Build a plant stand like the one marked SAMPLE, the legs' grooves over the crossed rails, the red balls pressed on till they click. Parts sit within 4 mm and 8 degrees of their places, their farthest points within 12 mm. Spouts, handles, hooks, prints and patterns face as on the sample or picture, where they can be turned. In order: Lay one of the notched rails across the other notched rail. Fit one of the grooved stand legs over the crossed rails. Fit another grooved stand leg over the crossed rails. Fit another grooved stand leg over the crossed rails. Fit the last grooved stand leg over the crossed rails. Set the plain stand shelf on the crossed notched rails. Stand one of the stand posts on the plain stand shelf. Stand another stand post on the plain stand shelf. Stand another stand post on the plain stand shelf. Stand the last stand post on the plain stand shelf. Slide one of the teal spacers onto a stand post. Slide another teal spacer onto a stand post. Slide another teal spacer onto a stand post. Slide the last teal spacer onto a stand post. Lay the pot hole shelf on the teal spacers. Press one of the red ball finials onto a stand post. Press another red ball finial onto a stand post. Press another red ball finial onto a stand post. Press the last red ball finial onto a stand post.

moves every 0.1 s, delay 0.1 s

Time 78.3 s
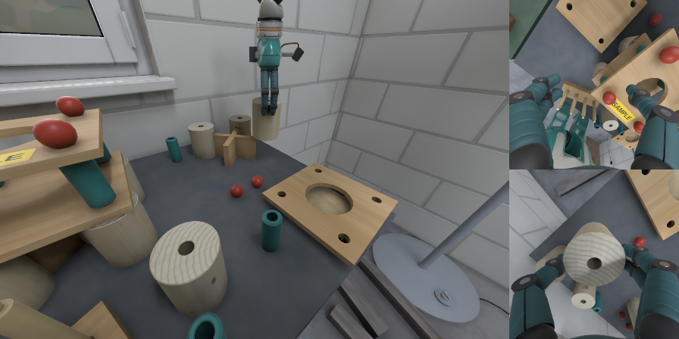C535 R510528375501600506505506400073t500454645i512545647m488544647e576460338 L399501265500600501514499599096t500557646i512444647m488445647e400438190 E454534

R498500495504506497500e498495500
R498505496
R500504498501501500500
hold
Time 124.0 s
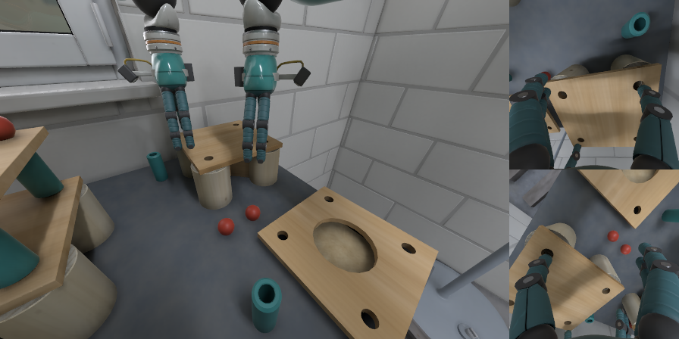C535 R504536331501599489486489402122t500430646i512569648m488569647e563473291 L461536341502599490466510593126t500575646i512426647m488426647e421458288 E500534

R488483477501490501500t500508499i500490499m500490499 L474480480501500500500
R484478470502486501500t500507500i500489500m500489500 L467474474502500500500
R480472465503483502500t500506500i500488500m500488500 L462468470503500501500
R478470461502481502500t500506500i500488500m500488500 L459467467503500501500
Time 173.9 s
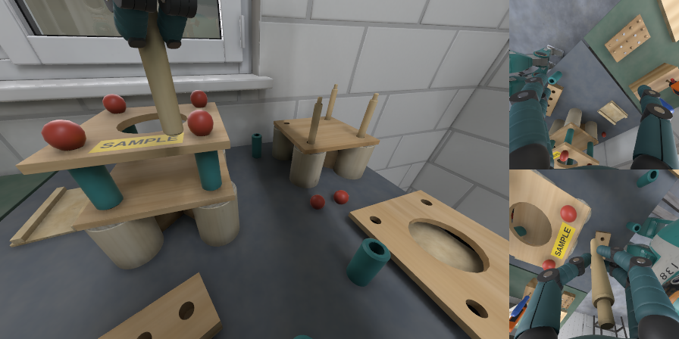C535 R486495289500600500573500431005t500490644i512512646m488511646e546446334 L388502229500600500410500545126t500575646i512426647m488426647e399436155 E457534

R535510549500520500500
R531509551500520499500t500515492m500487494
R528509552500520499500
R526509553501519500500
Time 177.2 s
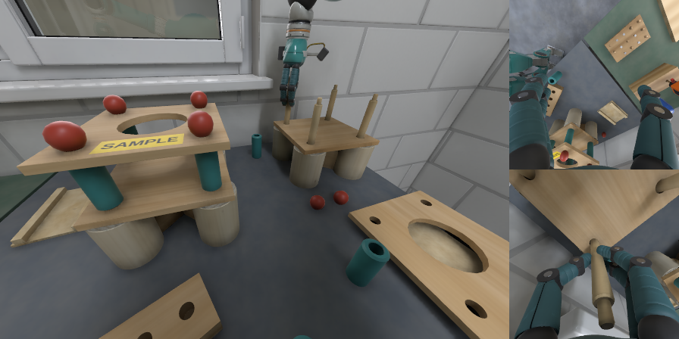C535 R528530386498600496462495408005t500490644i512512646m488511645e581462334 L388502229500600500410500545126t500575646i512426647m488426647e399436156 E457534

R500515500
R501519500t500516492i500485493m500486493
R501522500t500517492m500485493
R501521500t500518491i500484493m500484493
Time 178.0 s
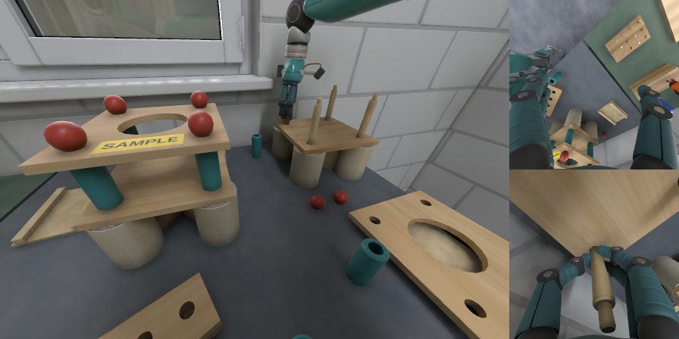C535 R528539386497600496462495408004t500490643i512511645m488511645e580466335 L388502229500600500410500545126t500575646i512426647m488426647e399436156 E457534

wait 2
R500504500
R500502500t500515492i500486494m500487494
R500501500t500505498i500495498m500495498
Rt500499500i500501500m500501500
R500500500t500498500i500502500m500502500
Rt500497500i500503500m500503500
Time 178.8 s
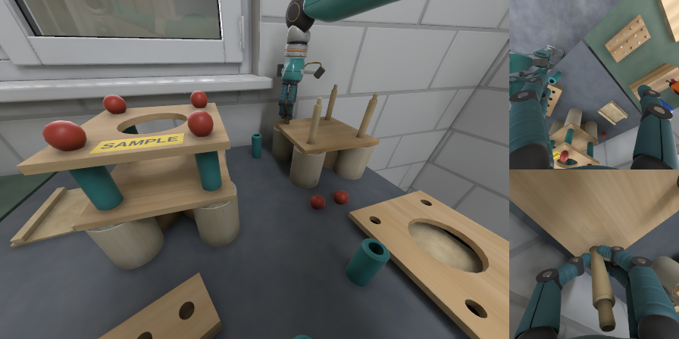C535 R528539386498600496462495408007t500488644i512513645m488512645e580466335 L388502229500600500410500545126t500575646i512426647m488426647e399436156 E457534

Rt500497500i500504500m500504500
R500499500t500489501i500510501m500510501
R500494500i500511501m500510501
R500486500t500492501i500507501m500507501
R500474500e502485499
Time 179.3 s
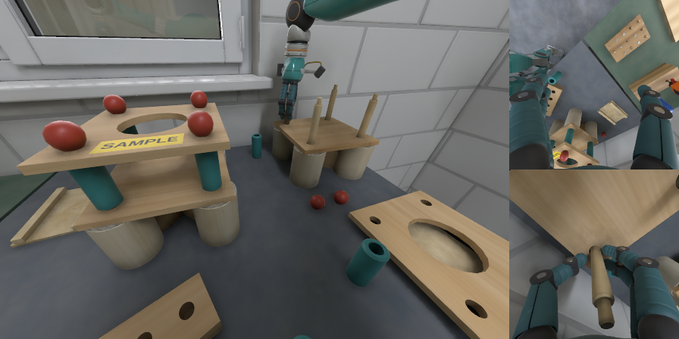C535 R528538386498600496462495408025t500479645i512521646m488521646e580466334 L388502229500600500410500545126t500575646i512426647m488426647e399436155 E457534

R501463500t500495500i500504500m500505500
R500453500t500491500i500508500m500509500
R500450500500500500500
R500455500
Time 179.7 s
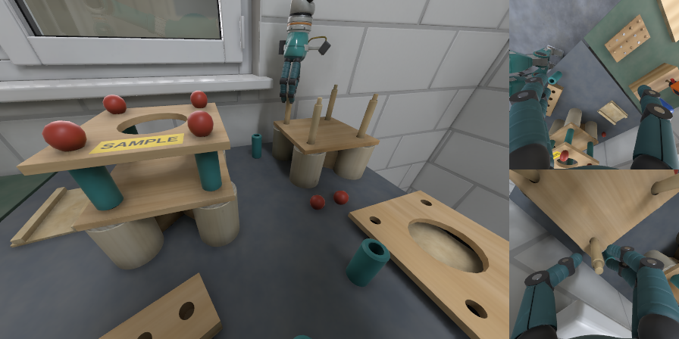C535 R528523386498600496462495408038t500472645i512527646m488527646e581459334 L388502229500600500410500545126t500575646i512426647m488426647e399436156 E457534

R499467500m500502500
R495481500500502500500
R489495499500504499500
R480511497501506499500
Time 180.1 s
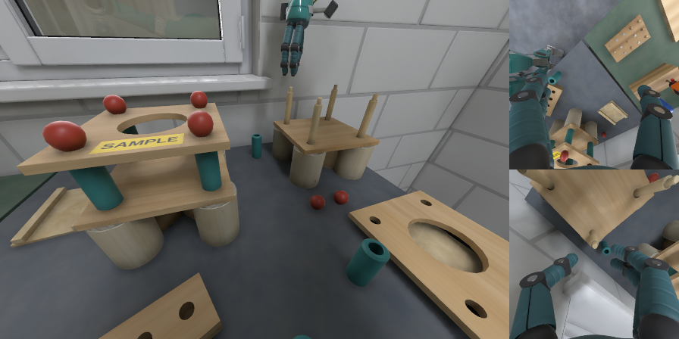C535 R527508386497600497461496408048t500467645i512532647m488532646e580454334 L388502229500600500410500545126t500575646i512426647m488426647e399436156 E457534

R470521495501509499500
R463531494501512498500
R459538494502513498500
R464547494502512499500e473519505
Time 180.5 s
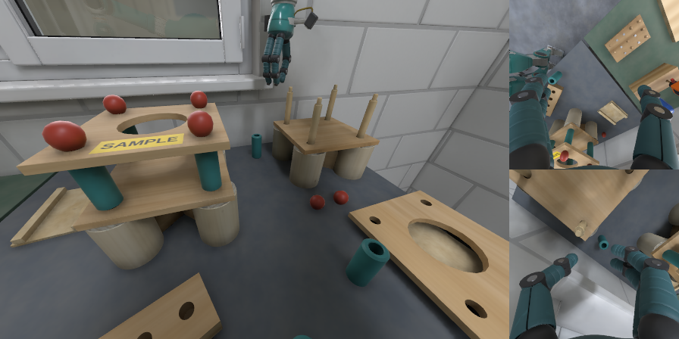C535 R515515384499600498449498414048t500467645i512532647m488532646e573458336 L388502229500600500410500545126t500575646i512426647m488426647e399436156 E457534

R473552496501509499500e478521503
R486549498e485522501
R496542499500501500500e493520500
R499528500
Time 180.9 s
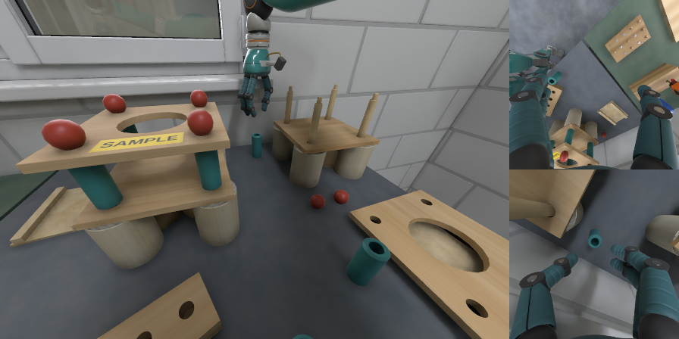C535 R504536382501600499439500421048t500467645i512532647m488532646e562467337 L388502229500600500410500545126t500575646i512426647m488426647e399436156 E457534

R500521499
R500510500
hold
hold
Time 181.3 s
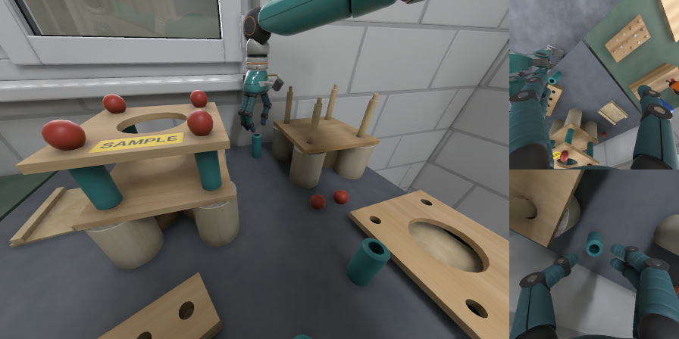C535 R503545382501600500439500421048t500467645i512532647m488532646e561472337 L388502229500600500410500545126t500575646i512426647m488426647e399436155 E457534

hold
hold
R500505500
R500511500t500504500i500496500m500496500
R500518500501500500500t500511500i500488500m500488500
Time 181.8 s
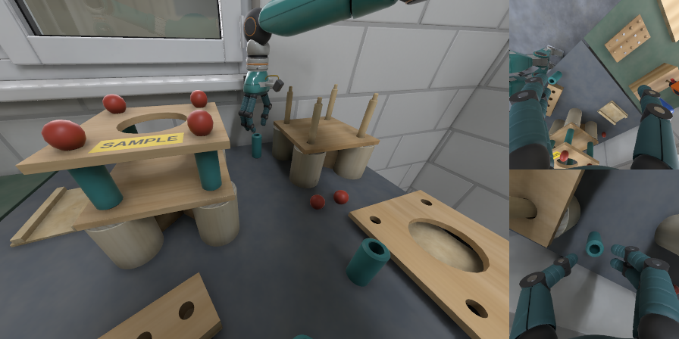C535 R503546382501600500439500421048t500467645i512532647m488532646e561472337 L388502229500600500410500545126t500575646i512426647m488426647e399436156 E457534

R500521500t500511500i500488500
R500518500t500511500i500489500m500489500
R500513500t500509497i500493498m500493498
R500507500t500522491i500484494m500483494
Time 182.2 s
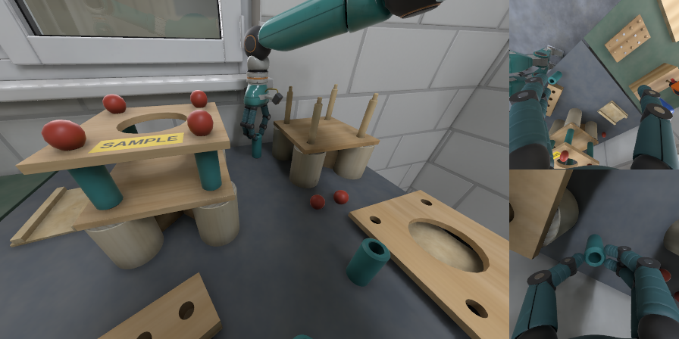C535 R503554382501600501439501421028t500477645i512522647m488522647e560476336 L388502229500600500410500545126t500575646i512426647m488426647e399436156 E457534

R500504500t500534481i500474488m500474488
Rt500535480i500472487m500472487
Rt500535480i500471487m500471487
hold
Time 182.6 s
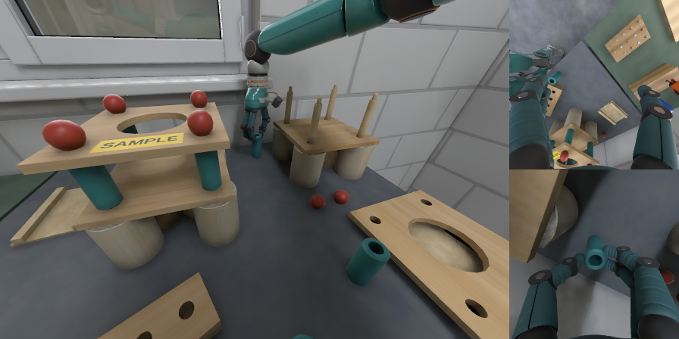C535 R503555382500600501439501421023t500480644i512520646m488520646e560477336 L388502229500600500410500545126t500575646i512426647m488426647e399436156 E457534

R500501500
R500495500
R500487500
R499473500
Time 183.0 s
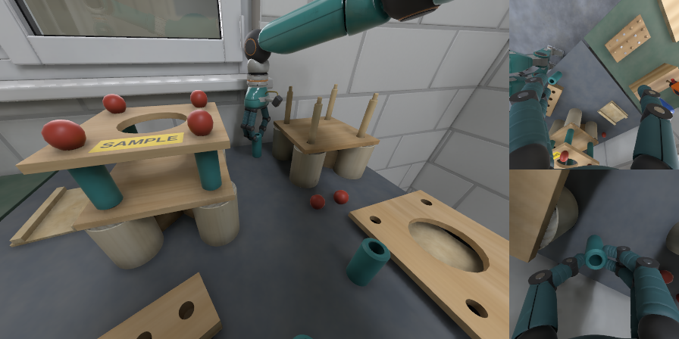C535 R504554382501600501439501421023t500480644i512520646m488520646e560477336 L388502229500600500410500545126t500575646i512426647m488426647e399436156 E457534

R500462500
R500451499e507474501
R500444499e506471501
R501440500e504472500
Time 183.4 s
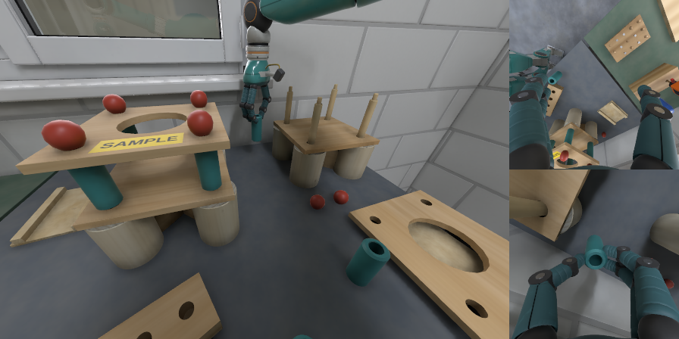C535 R503536382500600501439501421023t500480644i512520646m488520646e563469337 L388502229500600500410500545126t500575646i512426647m488426647e399436155 E457534

R502440500e503474499
R509441502499501500500e506474498
R518445502499503500500
R531451504500504500500
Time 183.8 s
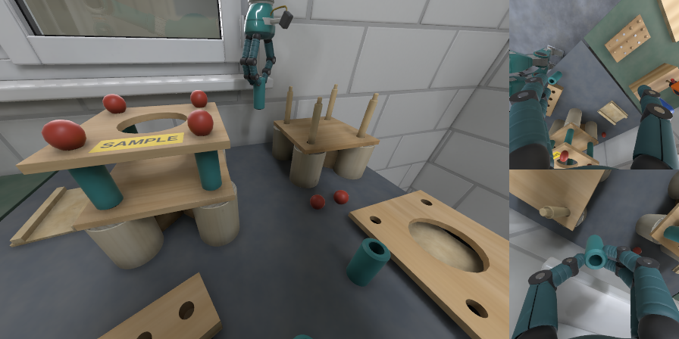C535 R506511382500600500438501422023t500480644i512520646m488520646e565457337 L388502229500600500410500545126t500575646i512426647m488426647e399436156 E457534

R540459505500504500500
R539470505500504500500
R534477505500504500500
R524488503499503499500
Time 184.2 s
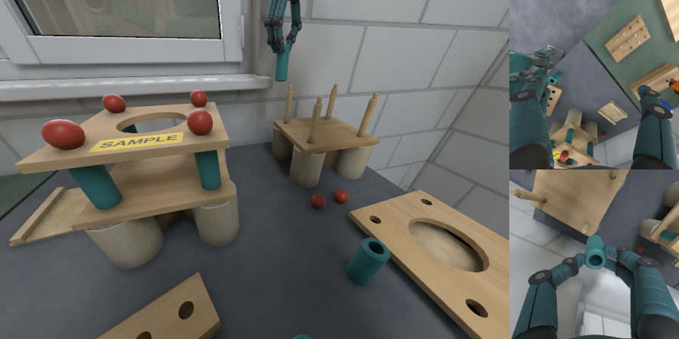C535 R522494385500600501433501426023t500480644i512520646m488520646e575449334 L388501229500600500410500545126t500575646i512426647m488426647e399436155 E457534

R515498502499502499500
R508507501
R503512501
R500509500
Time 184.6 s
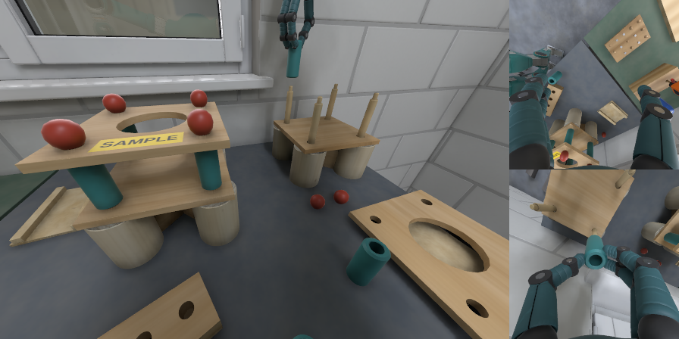C535 R528494385501600500431500428023t500480644i512520646m488520646e580448333 L388501229500600500410500545126t500575646i512426647m488426647e399436156 E457534

hold
hold
hold
hold
R500506500500500501500
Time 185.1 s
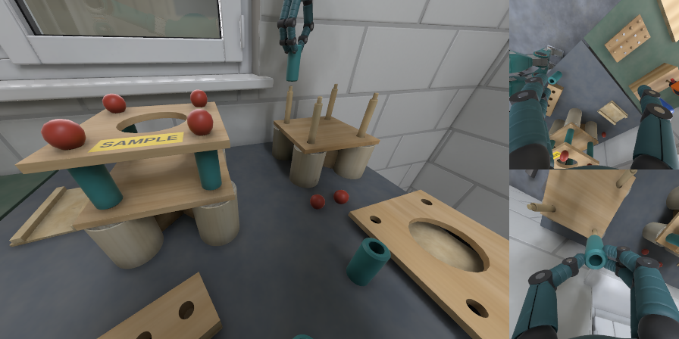C535 R528496385501600500431500428023t500480644i512520646m488520646e580449333 L388501229500600500410500545126t500575646i512426647m488426647e399436156 E457534

R500511499
R501514499499500501500
R500516500
R500521501
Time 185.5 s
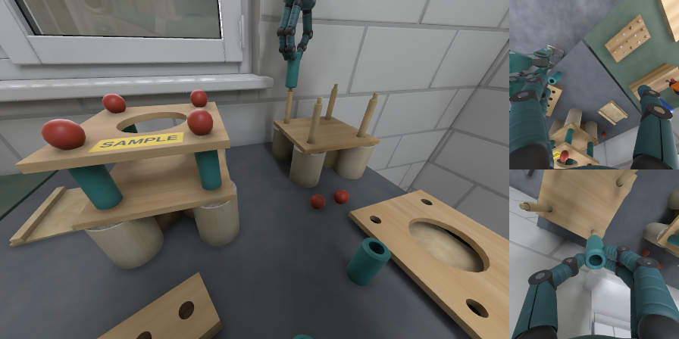C535 R528500385499600499431499428023t500480644i512520646m488520646e581450333 L388501229500600500410500545126t500575646i512426647m488426647e399436156 E457534

R500526501
R500531501e502506500
R500534501
R500533500
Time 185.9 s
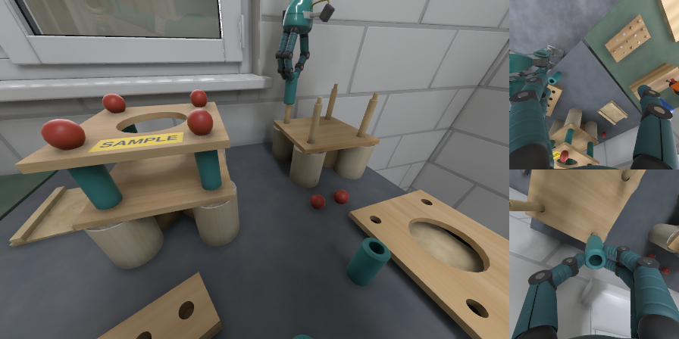C535 R528513385499600499431499428023t500480644i512520646m488520646e582453333 L388501229500600500410500545126t500575646i512426647m488426647e399436155 E457534

R500533500
R500526500
R500517500
R500508500
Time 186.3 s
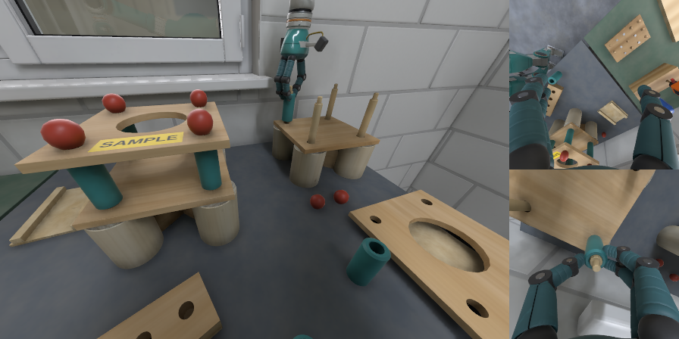C535 R528525385499600499431499427023t500480644i512520646m488520646e582458334 L388501229500600500410500545126t500575646i512426647m488426647e399436155 E457534

R500503500
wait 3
R500500500t500518493i500485495m500484495
R500499500t500499500i500499500m500499500
Rt500499500i500501500m500501500
R500499500t500498500i500503500m500503500
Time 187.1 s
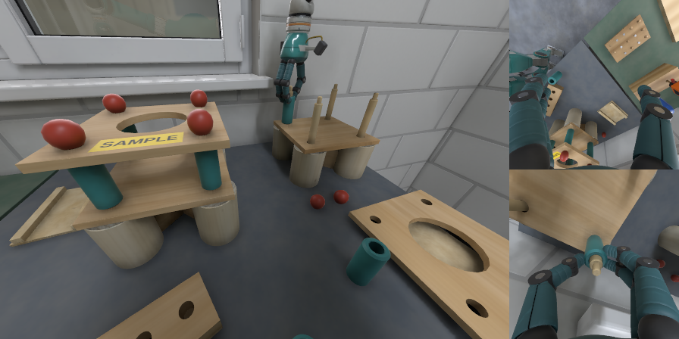C535 R528526385499600499431499427025t500479644i512521646m488521646e582459334 L388502229500600500410500545126t500575646i512426647m488426647e399436156 E457534

Rt500498500i500503500m500503500
R500498500t500492500i500508500m500508500
R500493500t500490501i500509500m500508500
R500485500t500493501i500507500
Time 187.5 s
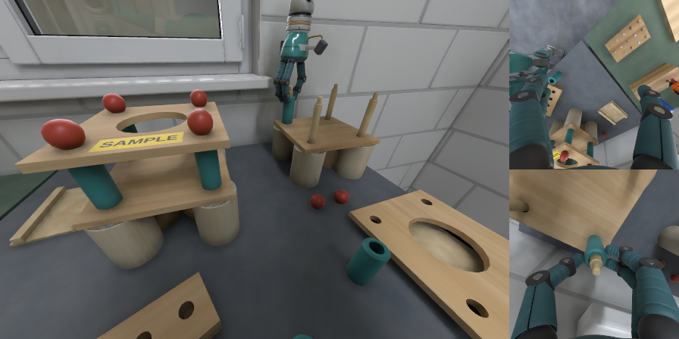C535 R528526385499600499431499427033t500475644i512525646m488525646e582459334 L388501229500600500410500545126t500575646i512426647m488426647e399436155 E457534

R500474500t500496501
R500464500m500502500
R500457499
R498455496500498500500
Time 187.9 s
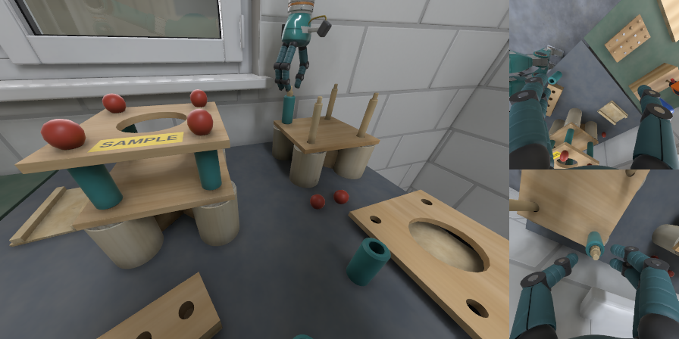C535 R528515385499600499431499428047t500467646i512532646m488531646e582455333 L388501229500600500410500545126t500575646i512426647m488426647e399436155 E457534

R492465486500495500500
R485478475500492500500e503489497
R478492464500489499500e502492498
R472500455500486500500e503496498
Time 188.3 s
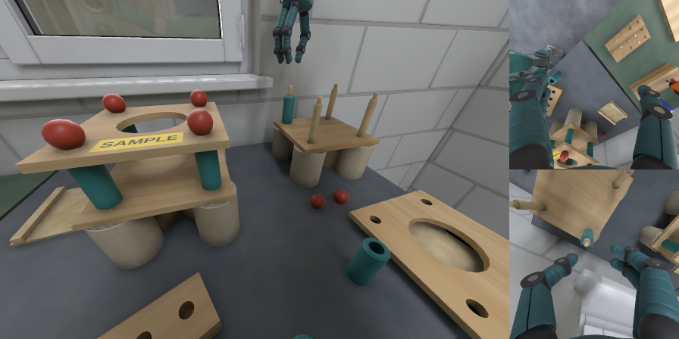C535 R524500380499600499436499423047t500467646i512532646m488532646e583450332 L388502229500600500410500545126t500575646i512426647m488426647e399436156 E457534

R469505450500485500500e499499500
R469505448500484500500
R468505447499483500500
R468505448499484500500
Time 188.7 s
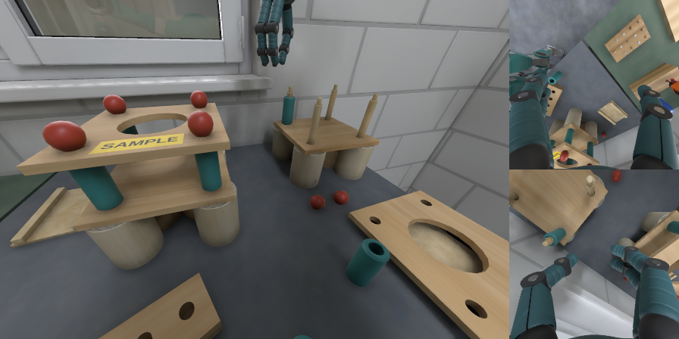C535 R512501359500600500455500411047t500467646i512532646m488532646e582449332 L388502229500600500410500545126t500575646i512426647m488426647e399436156 E457534

R468504448500484500500
R468504447500484500500
R468505448499483500500e470501506
R468505448499483500500e465502506
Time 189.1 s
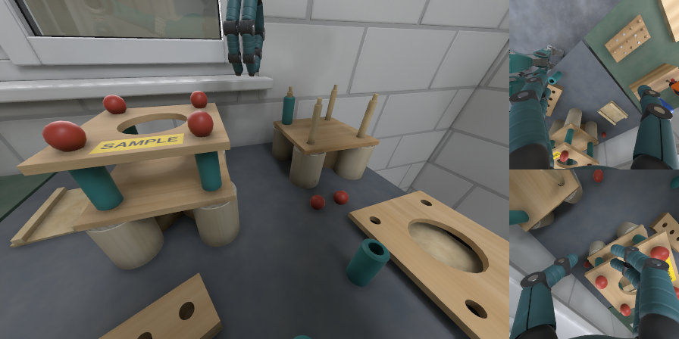C535 R498503335500600500478500403047t500467646i512532646m488532646e573451335 L388502229500600500410500545126t500575646i512426647m488426647e399436156 E457534

R468504448500484501500e459505504
R468505448500484500500e455507502
R468503448500484500500e452504499
R468505448499484500500e449505496
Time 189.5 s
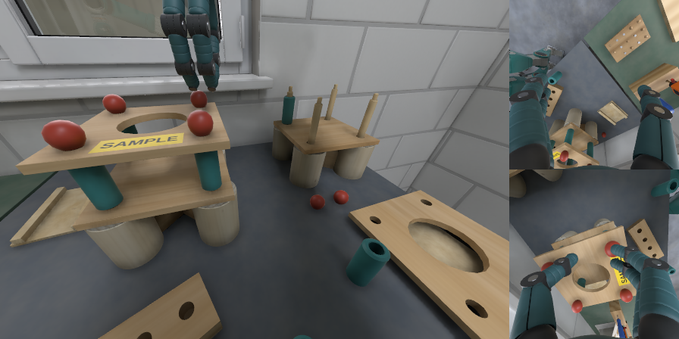C535 R485505312500600501503501400047t500467646i512532646m488532646e556453336 L388502229500600500410500545126t500575646i512426647m488426647e399436155 E457534

R468505447499483500500e447505492
R468503449500484501500
R468504448500484501500
R468505448500484500500
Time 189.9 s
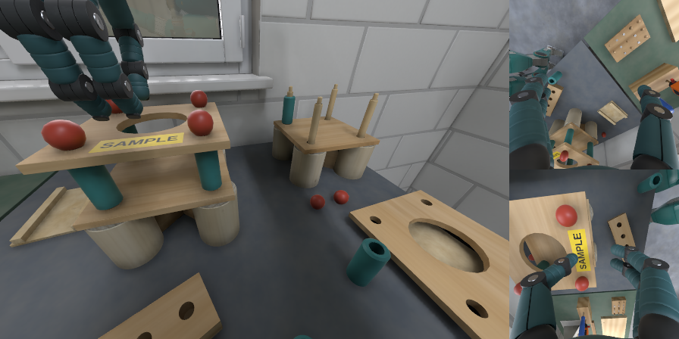C535 R471507290500600501527501404047t500467646i512532646m488532646e533454333 L388502229500600500410500545126t500575646i512426647m488426647e399436155 E457534

R468504447500484500500
R468504447500484500500
R468504448499483500500
R468505448499483501500e457499461
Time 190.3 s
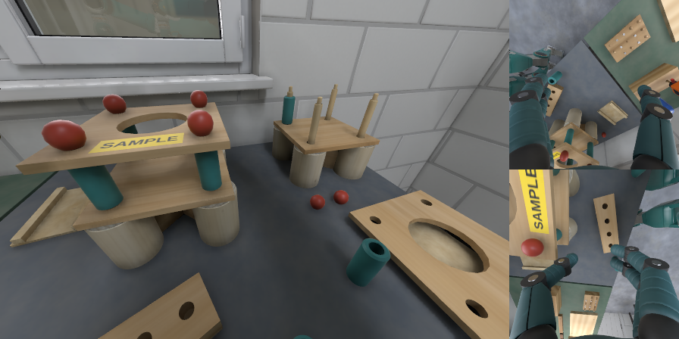C535 R458509267500600501549501413047t500467646i512532646m488532646e510456320 L388502229500600500410500545126t500575646i512426647m488426647e399436156 E457534

R468507448500484501500
R469511449500484501500
R472522454500486500500
R476534461500488500500
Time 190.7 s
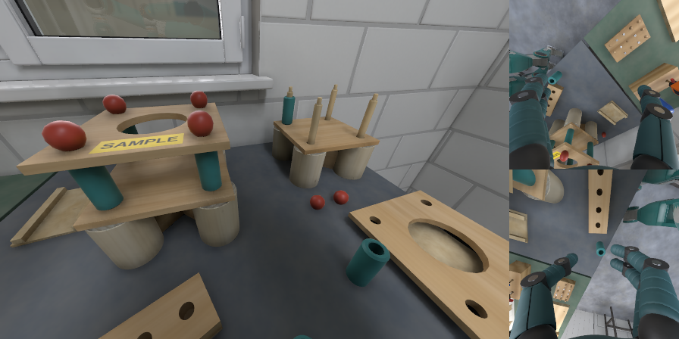C535 R444512244500600501569501428047t500467646i512532646m488532646e492457302 L388502229500600500410500545126t500575646i512426647m488426647e399436156 E457534

R483546473499492501500
R491553484499495501500
R497550494
R499542499500499501500e500520496
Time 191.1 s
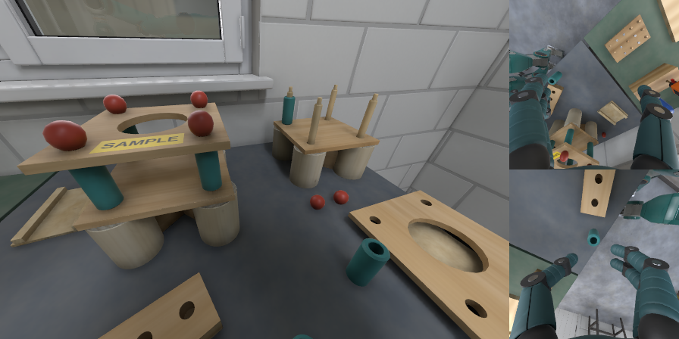C535 R437531231500600501578500438047t500467646i512532646m488532646e484467289 L388502229500600500410500545126t500575646i512426647m488426647e399436156 E457534

R500531500
R500520500
R500509501
R500503501
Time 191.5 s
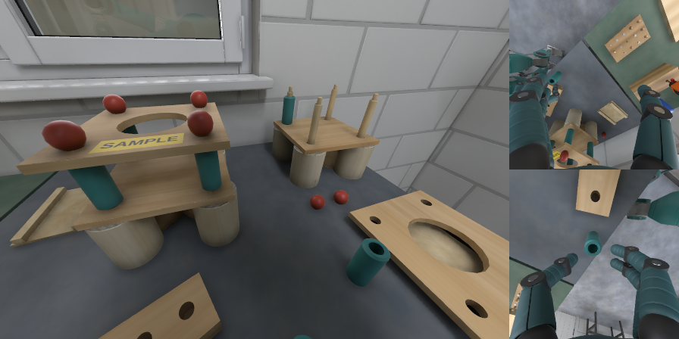C535 R436545231500600501579501439047t500467646i512532646m488532646e484474287 L388502229500600500410500545126t500575646i512426647m488426647e399436156 E457534

hold
hold
hold
R500505500
R499511500t500504500i500496500m500496500
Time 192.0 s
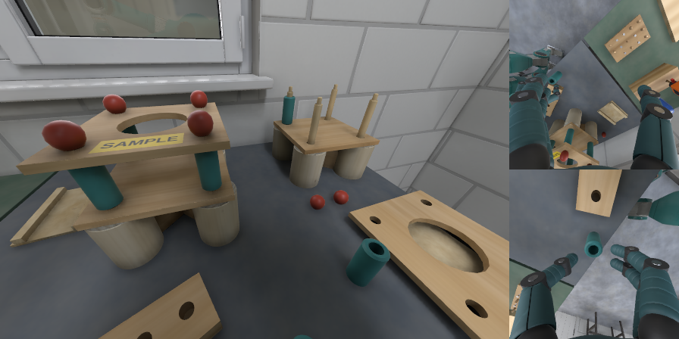C535 R436546231499600501579501439047t500467646i512532646m488532646e485475287 L388502229500600500410500545126t500575646i512426647m488426647e399436156 E457534

R498518499t500512500i500488500m500488500
R498521499500501500500t500512500
R499519500t500511500i500489500m500489500
R500513500t500510497i500493498m500493498
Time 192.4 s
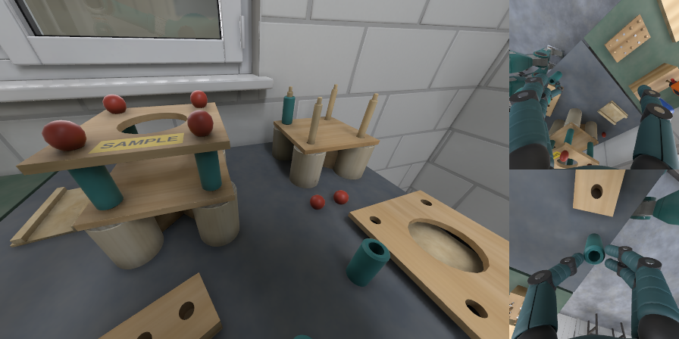C535 R436553231500600501578501438028t500477646i512522647m488522646e485479286 L388502229500600500410500545126t500575646i512426647m488426647e399436156 E457534

R501508500
Rt500512496i500491498m500492498
Rt500512496i500490498m500491498
Rt500513496
Ri500489497m500490498
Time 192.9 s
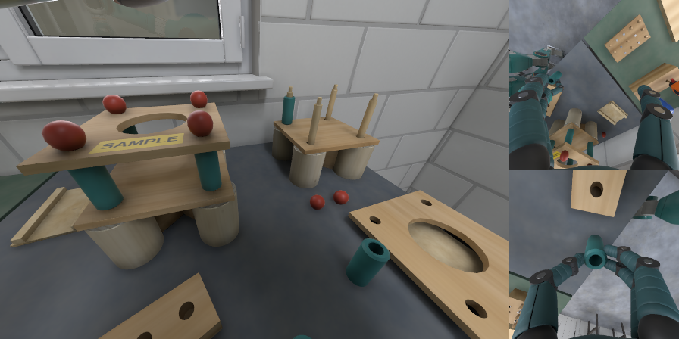C535 R436556230499600501578501438025t500479645i512521647m488521646e485481285 L388502229500600500410500545126t500575646i512426647m488426647e399436156 E457534

R500501501t500514495m500489497
R500496501t500515495i500488496
R500488500
R500475500t500517494i500486496m500487496
R500463500
R500452500t500518493i500485495m500486496e498471505
